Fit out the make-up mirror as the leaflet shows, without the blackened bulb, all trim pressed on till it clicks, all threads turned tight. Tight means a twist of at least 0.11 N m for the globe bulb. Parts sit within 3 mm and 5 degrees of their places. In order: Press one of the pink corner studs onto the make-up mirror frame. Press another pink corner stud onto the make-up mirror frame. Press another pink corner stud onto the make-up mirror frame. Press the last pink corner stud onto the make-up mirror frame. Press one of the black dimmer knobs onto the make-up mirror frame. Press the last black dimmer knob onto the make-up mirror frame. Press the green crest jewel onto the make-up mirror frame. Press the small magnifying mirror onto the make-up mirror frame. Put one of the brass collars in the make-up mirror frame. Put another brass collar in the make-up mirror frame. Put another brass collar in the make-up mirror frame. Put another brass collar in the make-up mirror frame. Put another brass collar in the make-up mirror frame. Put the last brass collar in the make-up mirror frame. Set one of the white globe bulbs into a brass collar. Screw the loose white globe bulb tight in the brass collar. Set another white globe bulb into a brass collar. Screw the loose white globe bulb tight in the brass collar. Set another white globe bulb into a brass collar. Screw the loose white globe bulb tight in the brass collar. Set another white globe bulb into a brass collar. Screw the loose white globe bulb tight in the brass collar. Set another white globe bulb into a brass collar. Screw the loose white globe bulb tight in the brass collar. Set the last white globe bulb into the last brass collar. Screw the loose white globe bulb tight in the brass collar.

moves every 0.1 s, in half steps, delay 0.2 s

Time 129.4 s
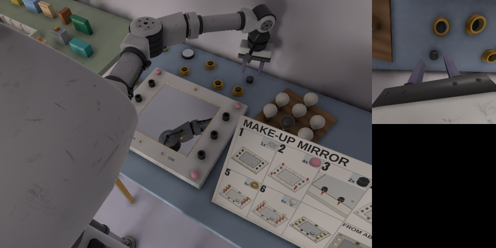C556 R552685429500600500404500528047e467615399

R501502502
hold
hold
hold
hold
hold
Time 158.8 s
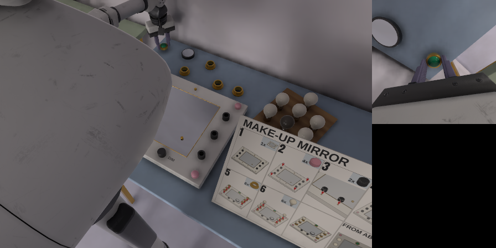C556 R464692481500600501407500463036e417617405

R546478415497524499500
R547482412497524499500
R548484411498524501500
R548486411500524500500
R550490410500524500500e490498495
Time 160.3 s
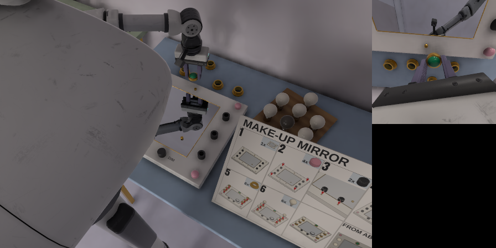C556 R498680420501600500404501527036e410608402

hold
hold
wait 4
R501502494
R500506488
R500512481
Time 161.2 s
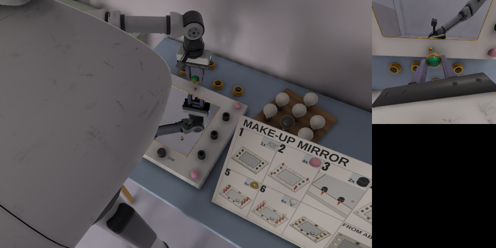C556 R498681419501600500404501528036e411608402

R499516479
R498516482
R498514489
R499512494
R499512498
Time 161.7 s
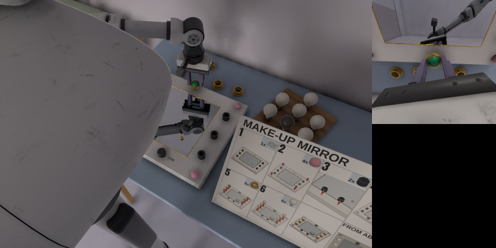C556 R498684415501600500404501528036e410610402

R500512500
R501512502
R500512500
R500514500
R500514500
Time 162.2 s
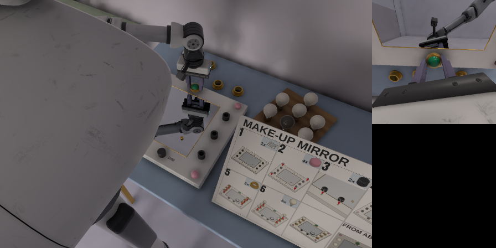C556 R498687414501600500404501528036e410612402

R500516500
R500522500
R500526500
R500524500
hold
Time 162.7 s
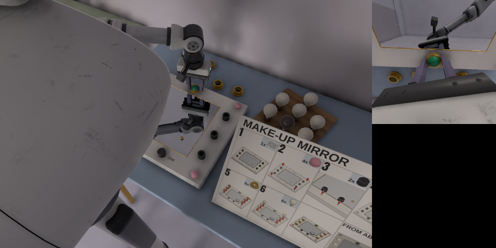C556 R498689414501600500404501528037e410612402

R500514500
R500508500e496512498
R500502500e496510498
R500496500
hold
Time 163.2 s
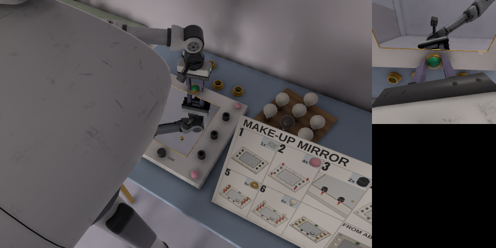C556 R498689414501600500404501528036e410613402

hold
R500496500500500500540
R500496500500500500540
R500496500500500500540
R500496500500500500540
R500496500500500500540
R500496500500500500540
R500496500500500500540
R500496500500500500537
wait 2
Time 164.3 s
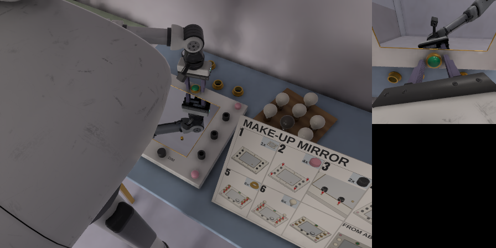C556 R498688414501600500404501528055e410613402

R499498498
R499488498
R499474503
R497458518503492501500
R494448536504484500500
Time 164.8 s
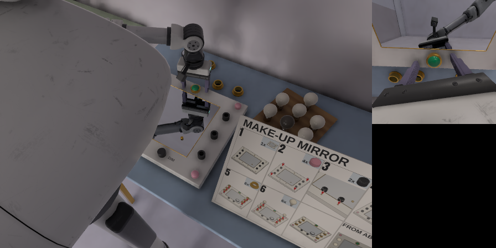C556 R498686414501600500404501528077e410611402

R491462569504480500500
R487484597503480498500
R487502612504480500500
R486512614506480499500
R486518614506480499500
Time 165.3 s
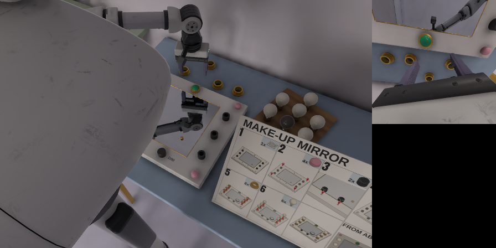C556 R496678428501600503401500516077e410607402

R485524613506480499500
R486526606507480500500
R486528596506480501500e535524514
R491524576506482501500
R494518558506484501500
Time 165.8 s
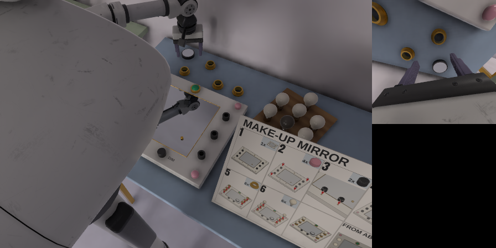C556 R492683457500600508400501497077e417610405

R494512536504490500500
R497508521
R499504510502498499500
hold
hold
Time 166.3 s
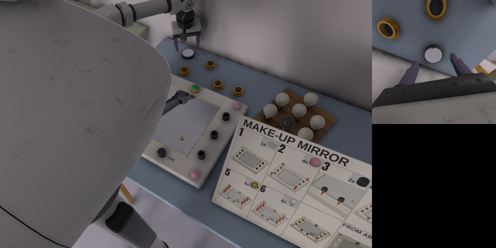C556 R490687471499599510401501486077e423614408

hold
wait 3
R501512502
R501526502
R501538502
R500538500
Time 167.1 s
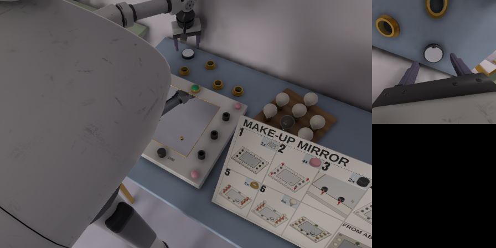C556 R491689471499599511401501485077e423615408

R500530500
R500518500
R500508500
hold
hold
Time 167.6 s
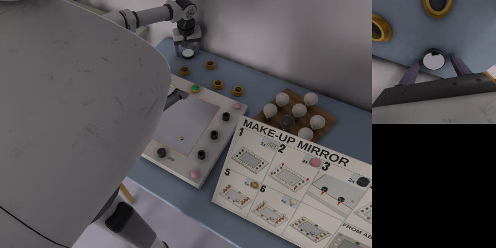C556 R491696471499599511401501485077e424618408

R500500500500500500460
R500500500500500500460
R500500500500500500460
R500500500500500500460
R500500500500500500460
R500500500500500500490
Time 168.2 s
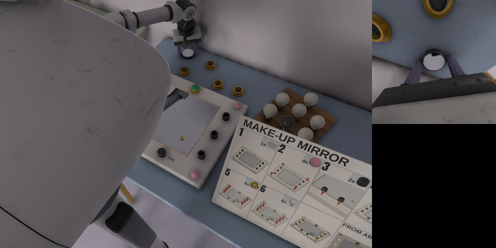C556 R491696471499599511401501485057e424619408

R500498500500500500490
R500490500500500500490
R500478500
R500460500
R500446500
R500446500
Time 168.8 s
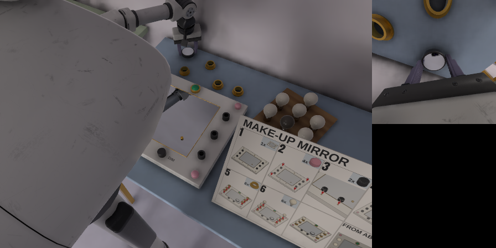C556 R491693471499599511401501485056e424617408

R500456500
R500470500
R500482500
R500492500
hold
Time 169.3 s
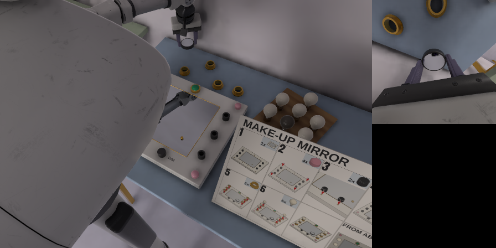C556 R491682471499599511401501485056e423611408

R500500500
hold
B499500500
B491497500
B478492500
B464487500
B453483499
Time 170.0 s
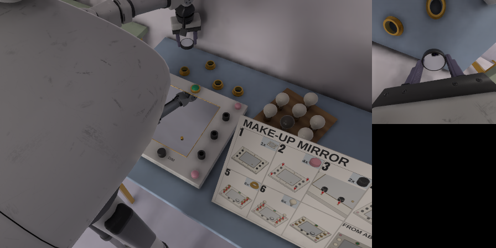C556 R490682468499599510401501485056e422611404

B447481499
B446481499
B451483500
B461486500
B475491500
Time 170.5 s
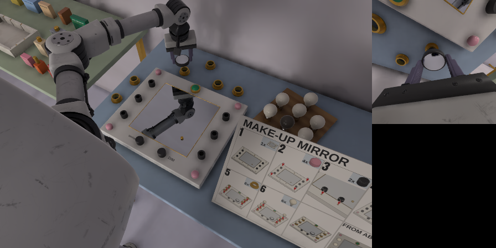C556 R484681440499599511401501485056e416611376

B490496500
hold
hold
hold
hold
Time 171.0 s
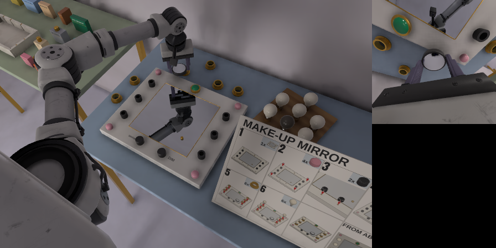C556 R483682433499599511401501485056e415611369

hold
R500500500
hold
hold
R501496490
R502492477500502500500
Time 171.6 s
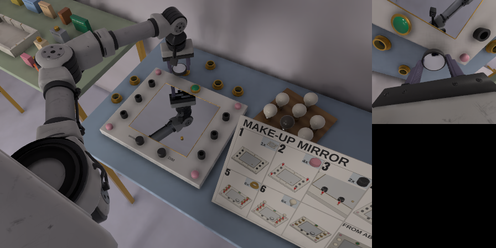C556 R483681433499599511401501485056e415611370

R502486458500512500500
R504482443500522500500
R507484425500526500500
R507486413498526501500
R507492406498528501500
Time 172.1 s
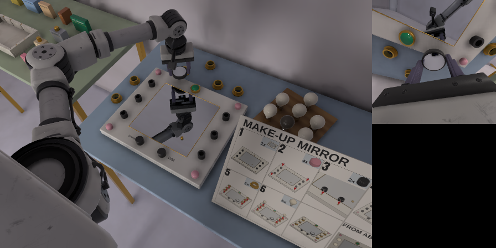C556 R484678423501599511400501496056e408608367

R508496403498528501500
R507502401498528501500
R507504401497528499500
R507508401497528499500
R508510403500528500500e481506488
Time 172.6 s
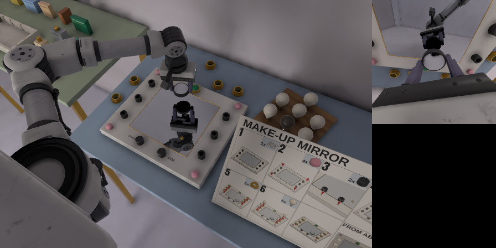C556 R486677401502599511402500519056e401605363

R508510410500528500500e489508493
R507510418498526501500e492508495
R505510433498524501500
R504512450498520501500
R504502469499514498500
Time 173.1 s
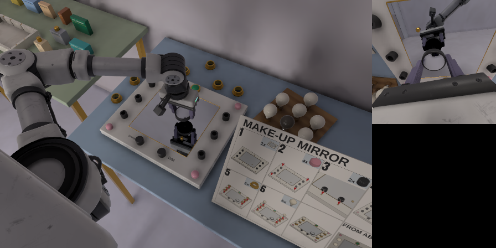C556 R488680374505599509410501544056e396607361

R502504480
R499502491500502500500
hold
hold
hold
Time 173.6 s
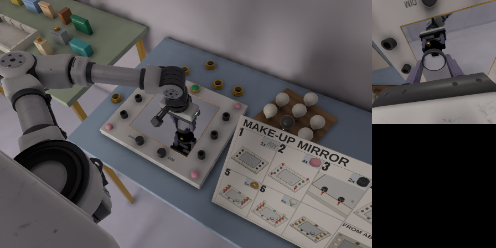C556 R488680368507599509415501552056e396607360

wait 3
R500502496
R498504489
R493508481
R490510476
R491510475
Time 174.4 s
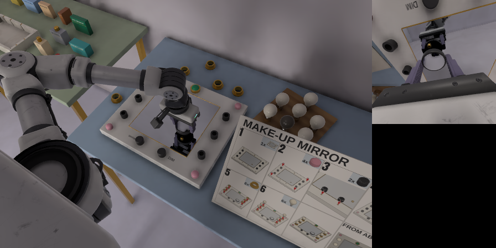C556 R488681366506599509415501552056e395607360

R493510478
R495512484
R496512490
R497510495
R499510498
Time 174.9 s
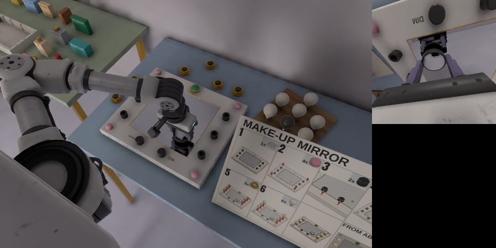C556 R486684361506599509415501552056e394608359

R500512500
R500512500
R500512500
R500512500
R500514500
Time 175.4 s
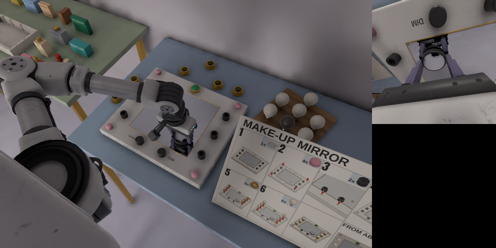C556 R486687361506599509415501552056e394610359

R500518500
R500522500
R500526500
hold
hold
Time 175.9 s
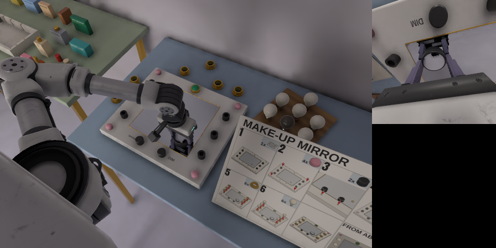C556 R486688361507599509415501552056e394610359

R500520500
R500514500
R500508500
R500502500
hold
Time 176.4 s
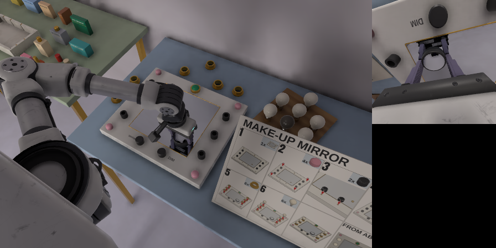C556 R486688361507599509415501552056e394610359

hold
R500502500500500500516
hold
hold
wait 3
R500498500
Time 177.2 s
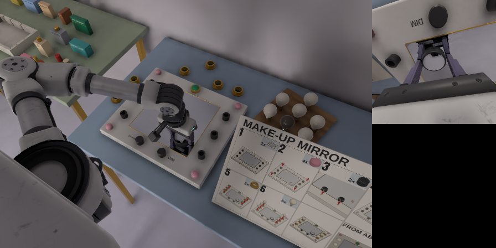C556 R486688361506599509415501552072e394610359

R500488500
R501474502e496492498
R505456511498492501500
R513448525497486502500
R528458553497482502500
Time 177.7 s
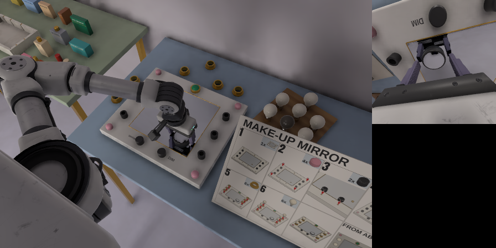C556 R486686361506599509415501552072e394609359

R542476575497482502500
R549488590497482502500
R551494593497482499500
R551496593497482499500e560514528
R551498593498482501500
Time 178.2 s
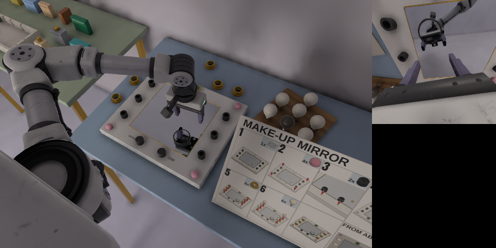C556 R495676379503600506407501537072e406605366

R551502593498482501500
R550506596497482499500
R550508596497482499500
R550512591498482501500
R546520585498482501500
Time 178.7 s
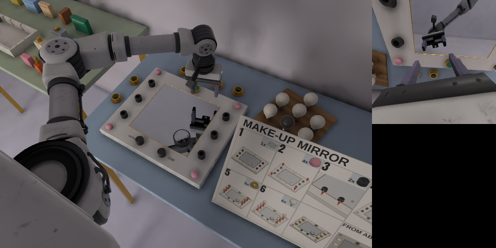C556 R507677401502600503403501523072e421608372

R540530576498482501500
R531534556499484498500
R522534538499486498500
R510524524500490500500
R507516515
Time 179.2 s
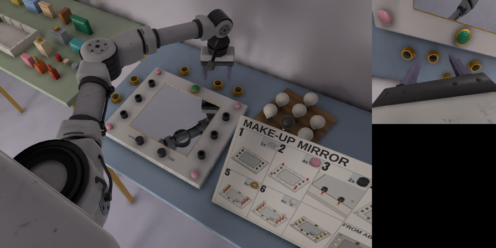C556 R519683422501600500400501506072e443614375

hold
hold
hold
hold
hold
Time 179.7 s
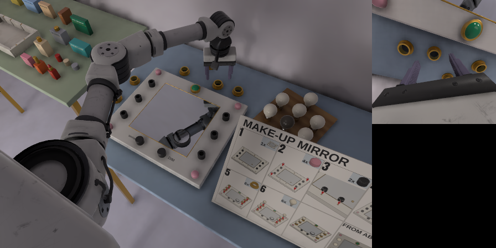C556 R520686425501600500400501503072e446615375

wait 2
R500514500500500500484
R500530500
R500540500
R500540500
R500532500
R500520500
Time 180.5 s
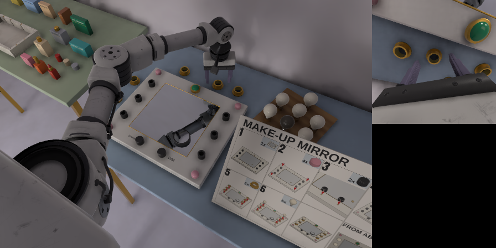C556 R520693425501600500400501503061e447618374

hold
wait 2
R500500500500500500460
R500500500500500500460
R500500500500500500460
R500500500500500500460
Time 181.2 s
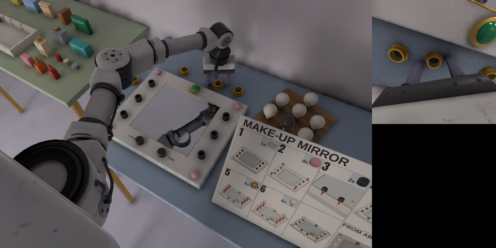C556 R520696425501600500400501503056e447620374

R500500500500500500462
hold
R500494500
R500482500
R499464494500504500500
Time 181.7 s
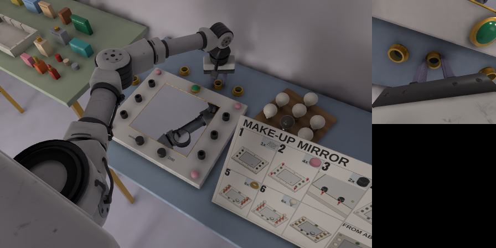C556 R520696425501600500400501503032e447619374

R495444484500510500500
R491438463500516500500
R485444434500518500500
R480460411498518501500
R477470399498518501500e437486494
